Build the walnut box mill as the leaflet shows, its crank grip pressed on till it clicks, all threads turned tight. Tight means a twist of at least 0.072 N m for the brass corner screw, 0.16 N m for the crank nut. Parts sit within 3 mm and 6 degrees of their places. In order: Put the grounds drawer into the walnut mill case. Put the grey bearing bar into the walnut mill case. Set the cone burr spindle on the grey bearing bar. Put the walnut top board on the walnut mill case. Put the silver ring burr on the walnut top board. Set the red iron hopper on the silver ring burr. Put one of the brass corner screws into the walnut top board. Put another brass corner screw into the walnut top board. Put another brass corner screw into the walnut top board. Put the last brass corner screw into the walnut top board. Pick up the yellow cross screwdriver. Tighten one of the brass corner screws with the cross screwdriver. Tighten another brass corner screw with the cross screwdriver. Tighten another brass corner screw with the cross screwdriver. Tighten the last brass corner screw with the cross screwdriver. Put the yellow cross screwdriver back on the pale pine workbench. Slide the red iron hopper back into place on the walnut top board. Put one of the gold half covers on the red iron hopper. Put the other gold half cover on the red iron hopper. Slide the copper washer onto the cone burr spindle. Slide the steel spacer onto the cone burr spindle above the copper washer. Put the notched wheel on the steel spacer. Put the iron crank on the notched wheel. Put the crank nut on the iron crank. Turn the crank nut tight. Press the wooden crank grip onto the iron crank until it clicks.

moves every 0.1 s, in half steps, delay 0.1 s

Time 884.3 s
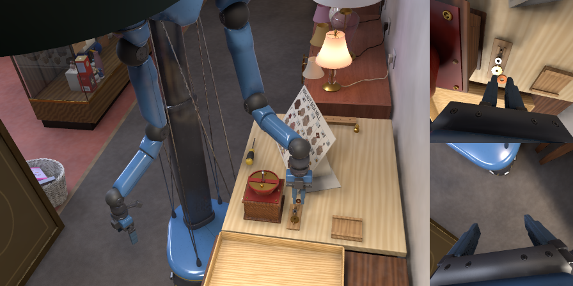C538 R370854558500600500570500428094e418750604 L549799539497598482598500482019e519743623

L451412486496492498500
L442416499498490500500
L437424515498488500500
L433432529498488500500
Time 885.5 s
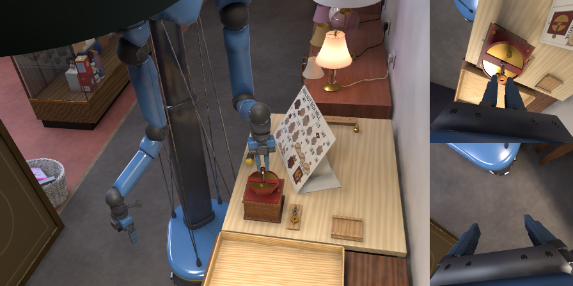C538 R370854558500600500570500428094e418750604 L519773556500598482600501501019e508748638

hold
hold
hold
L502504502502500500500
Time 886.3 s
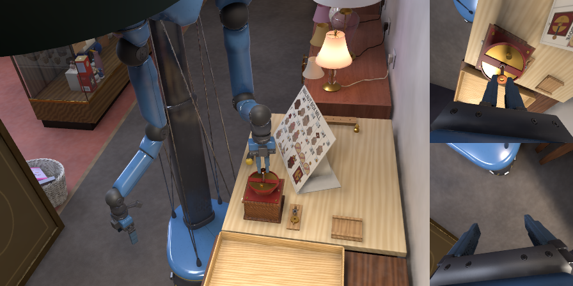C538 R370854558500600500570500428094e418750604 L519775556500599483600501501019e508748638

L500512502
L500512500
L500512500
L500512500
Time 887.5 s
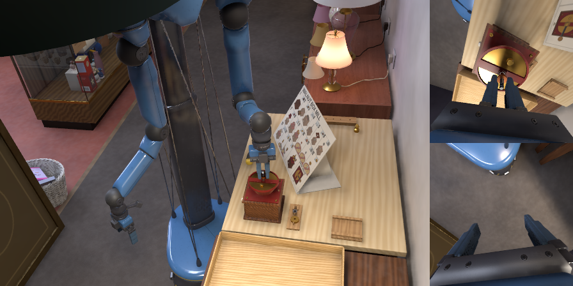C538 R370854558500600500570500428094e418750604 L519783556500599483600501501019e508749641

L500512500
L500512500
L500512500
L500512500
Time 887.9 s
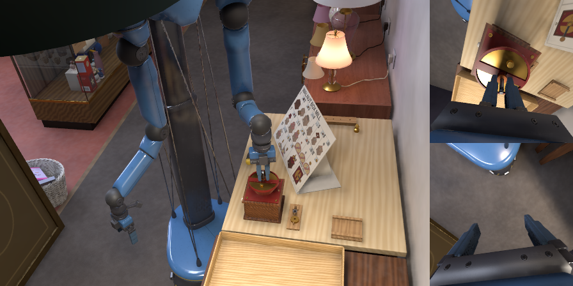C538 R370854558500600500570500428094e418750604 L519785556500599483600501501019e507749642

L500512500
hold
hold
L500502500500500500511
hold
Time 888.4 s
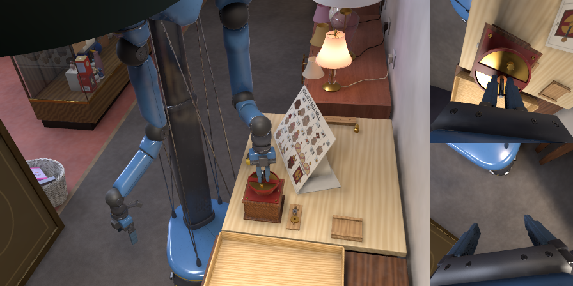C538 R370854558500600500570500428094e418750604 L519786556500599483600500501019e507749642

hold
hold
hold
hold
L500498500
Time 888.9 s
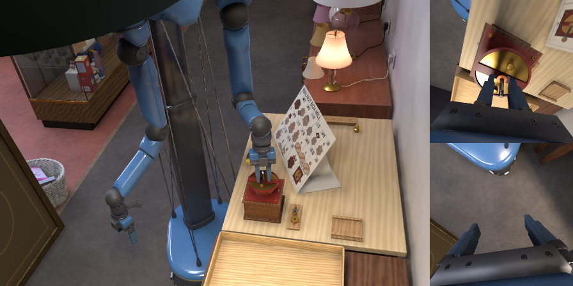C538 R370854558500600500570500428094e418750604 L519786556500599483600501501030e507749642

L500484500
L500470500
L500462500
L500460500500500500497
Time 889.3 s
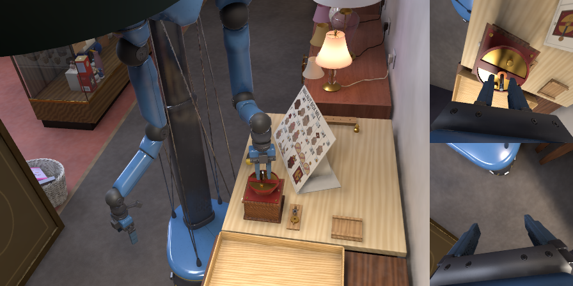C538 R370854558500600500570500428094e418750604 L519780556500599483600501501030e508749641

L500462500
L502466502
L509472510500502500500
L519480519500504500500
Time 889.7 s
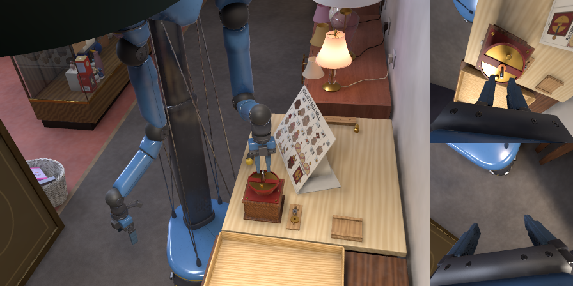C538 R370854558500600500570500428094e418750604 L520773557500599483600500501027e508748638

L527490527500506502500
L536498536498508502500
L552502549496512500500
L568512551496516500500
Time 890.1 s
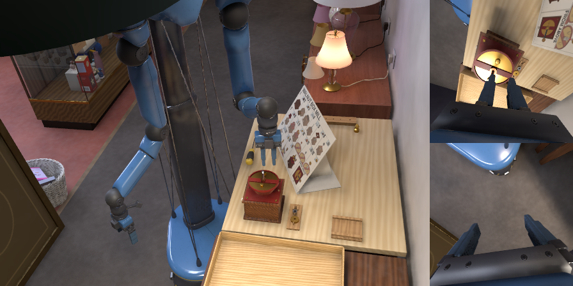C538 R370854558500600500570500428094e418750604 L528771565498598481600501494027e509749644

L580528538496518502500
L580542512496520502500
L559558471494520500500
L539568436494520500500
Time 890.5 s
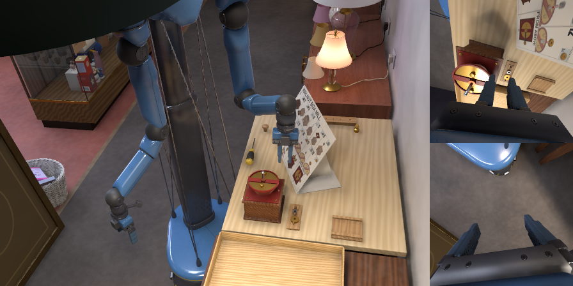C538 R370854558500600500570500428094e418750604 L544780567493597478598502479027e511749646

L522570421494520500500
L510572418492520500500
L502580426492520500500
L499586438492518500500
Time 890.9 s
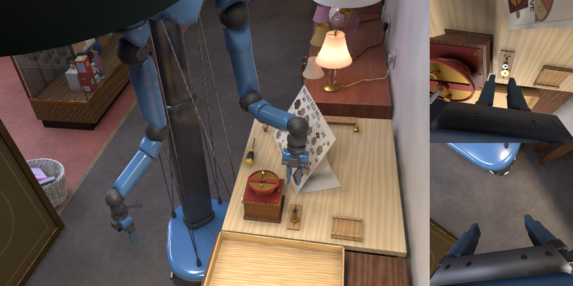C538 R370854558500600500570500428094e418750604 L547796550489596475593502464027e516747635

L496584456494514500500
L497576474494512500500
L497556488
L498534496498502500500
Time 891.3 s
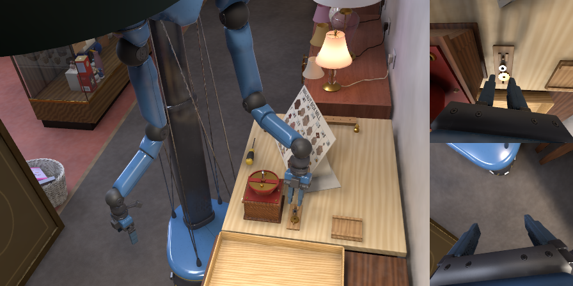C538 R370854558500600500570500428094e418750604 L547812544486595473590501456027e519745630

L498514498
hold
L498502500
hold
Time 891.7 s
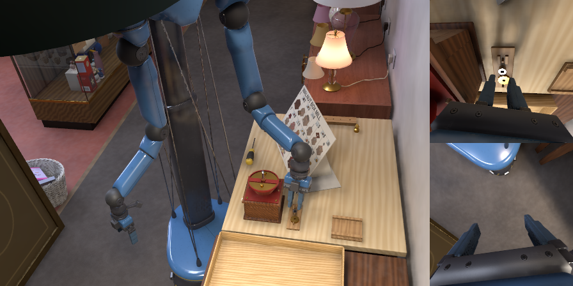C538 R370854558500600500570500428094e418750604 L547814544486595472590500456027e519745630

L500508500
L500526500
L500540500
L500538498
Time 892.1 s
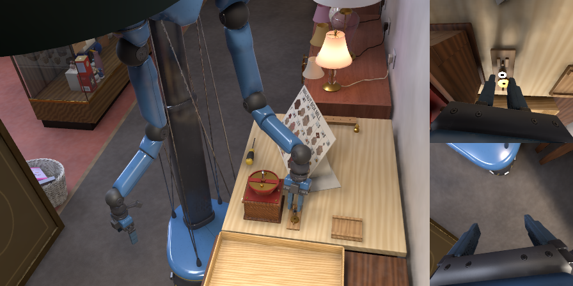C538 R370854558500600500570500428094e418750604 L547819544486595473590500456027e519745629

L500528498
hold
L500504502
hold
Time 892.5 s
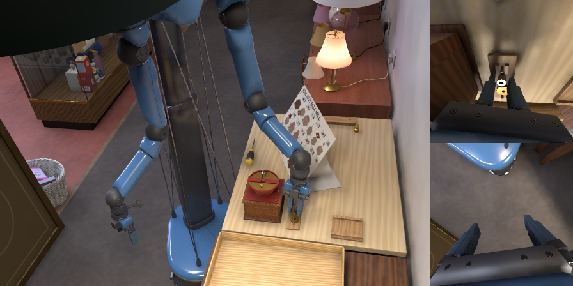C538 R370854558500600500570500428094e418750604 L547823543486595472590500456027e520744628

L500500502500500500473
hold
L500502500
hold
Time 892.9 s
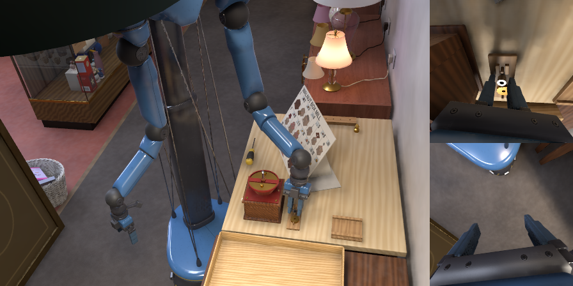C538 R370854558500600500570500428094e418750604 L547823544486595472590500456017e520744628

hold
hold
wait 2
L500488500
L500474500
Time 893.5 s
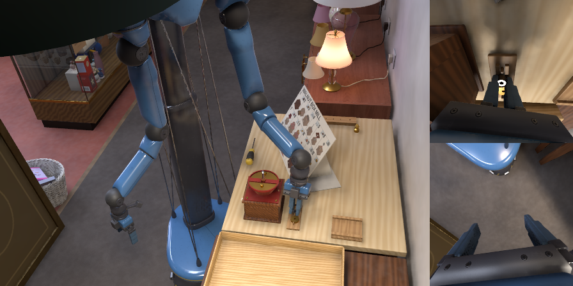C538 R370854558500600500570500428094e418750604 L547821543486595472590500456016e520744628

L500458502
L498440502
L496420502500502500500
L492406504
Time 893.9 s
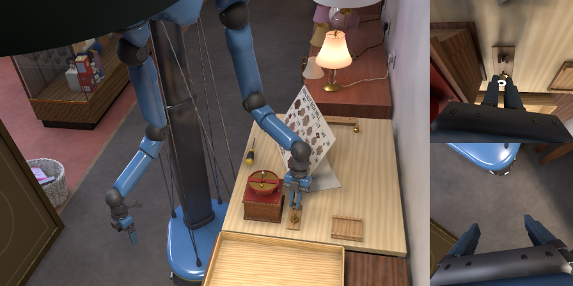C538 R370854558500600500570500428094e418750604 L547808544486595472589500455016e518746631

L488400505
L482400507500504502500
L473402511
L465404514
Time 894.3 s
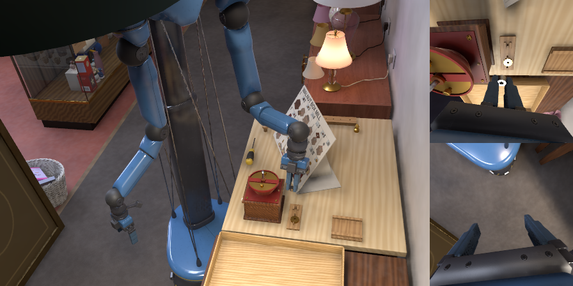C538 R370854558500600500570500428094e418750604 L543786546485595472589500454016e517746632

L453412518502502500500
L443422523502504500500
L428438531
L418460536500502502500
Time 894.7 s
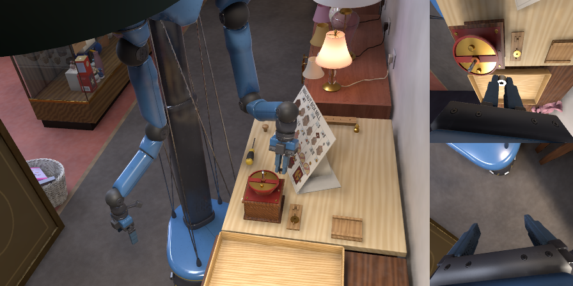C538 R370854558500600500570500428094e418750604 L531768551486595473588500452016e514747634

L426494532500502502500
L443522525
L467534512
L490530504500502500500
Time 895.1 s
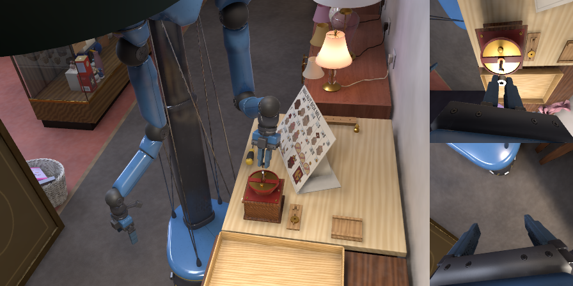C538 R370854558500600500570500428094e418750604 L518770556485595473588500452016e509749642

L500520500
hold
hold
hold
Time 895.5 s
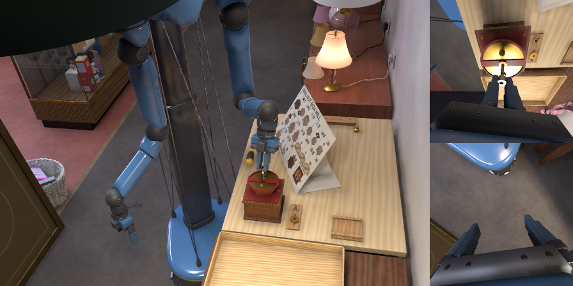C538 R370854558500600500570500428094e418750604 L518773556485595473587500451016e509749643

hold
hold
hold
L500504500
L500508500
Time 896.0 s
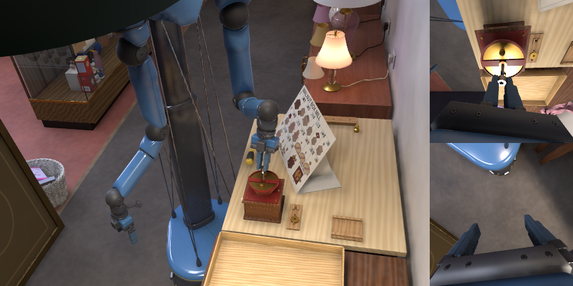C538 R370854558500600500570500428094e418750604 L518773556485595473587500451016e509749643

L500510500
L500512500
L500512502
L500512502
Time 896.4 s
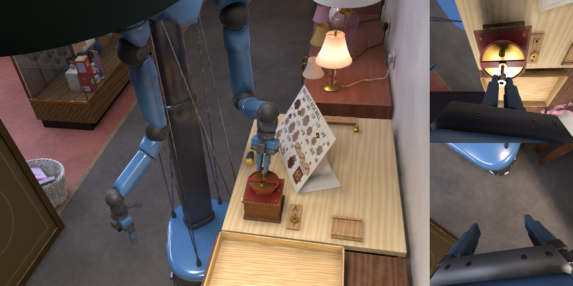C538 R370854558500600500570500428094e418750604 L518775556485595473587500451016e508749644

L500512500
L500514500
L500512500
L500512500
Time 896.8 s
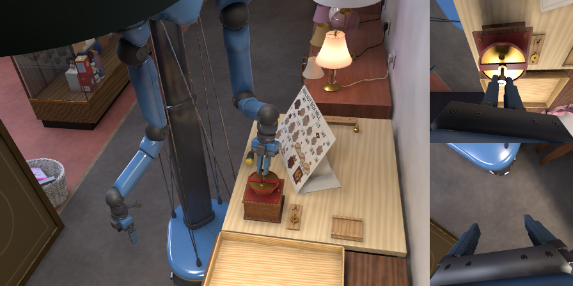C538 R370854558500600500570500428094e418750604 L518778556485595473587500451016e508749645

L500512500
L500512500
L500512500
L500512500
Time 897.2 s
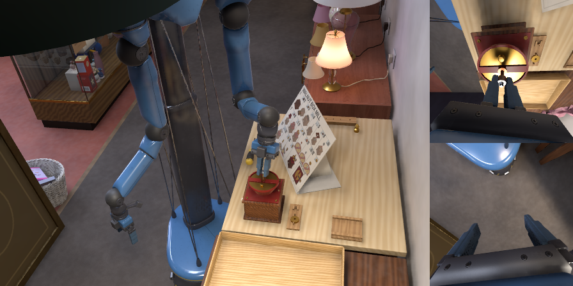C538 R370854558500600500570500428094e418750604 L518780556485595473587500451016e508749646

L500512500
L500512500
L500512500
L500512500
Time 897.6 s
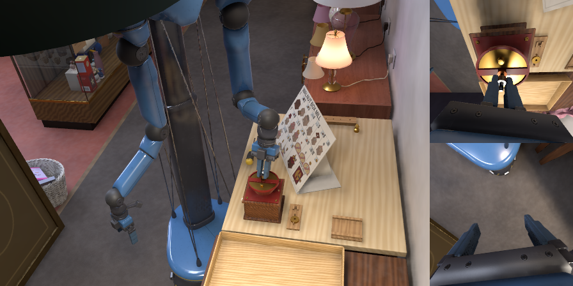C538 R370854558500600500570500428094e418750604 L518782556485595473587500451016e508749646

L500512500
L500512500
hold
hold
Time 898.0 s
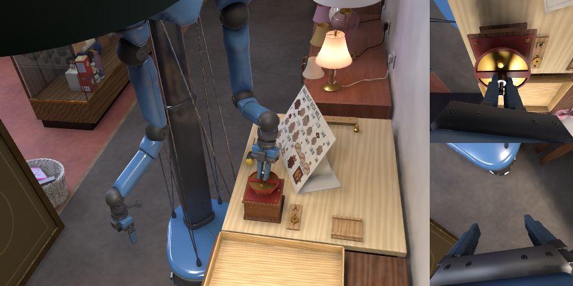C538 R370854558500600500570500428094e418750604 L518784556485595473587500451016e508750647

hold
L500502500500500500511
hold
hold
hold
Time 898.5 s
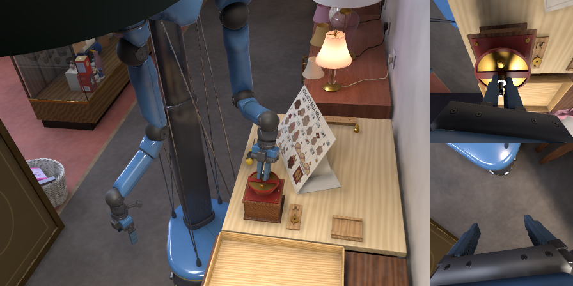C538 R370854558500600500570500428094e418750604 L518784556485595473587500451025e508750647

hold
hold
L500500500
L500488500
L500472500500500500516
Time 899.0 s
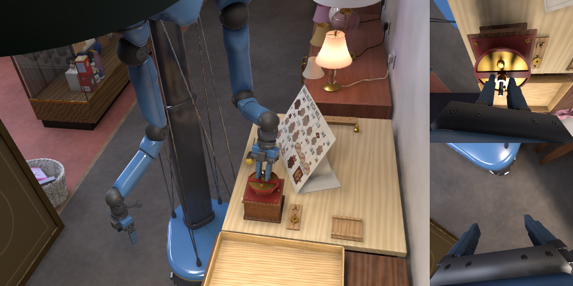C538 R370854558500600500570500428094e418750604 L518783556485595473587500451027e508750647

L500452500
L502436498498500500500
L515422487492504498500
L529418471484508495500
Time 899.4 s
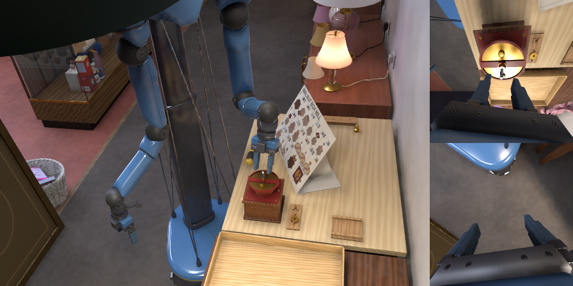C538 R370854558500600500570500428094e418750604 L520770555485594471587498450043e509749642

L552438453482512493500
L569472439484514491500
L571516437488514491500
L567552443492514492500
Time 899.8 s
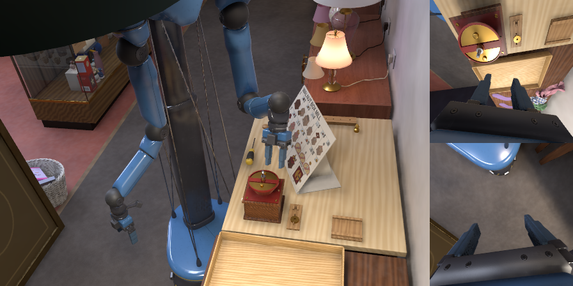C538 R370854558500600500570500428094e418750604 L533763543487591461581487442043e515746632

L554578455496514492500
L540592468502516492500
L527602479506516494500
L519606487510516496500
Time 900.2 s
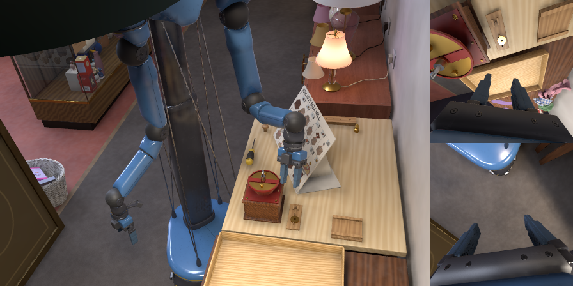C538 R370854558500600500570500428094e418750604 L542782535487592464572484433043e518745628

L512610493514518501500
L508610496516518503500
L504602500518514503500
L502586502518512503500
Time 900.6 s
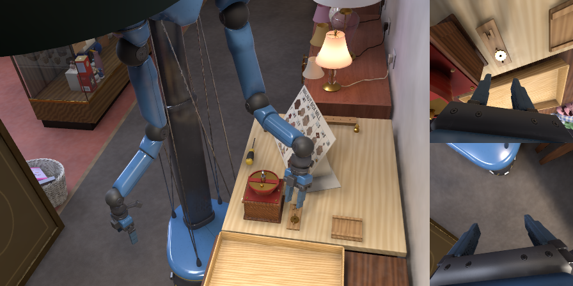C538 R370854558500600500570500428094e418750604 L545805534481596477563494423043e522741620

L500562504512508501500
L498538504506504500500
L498520504
hold
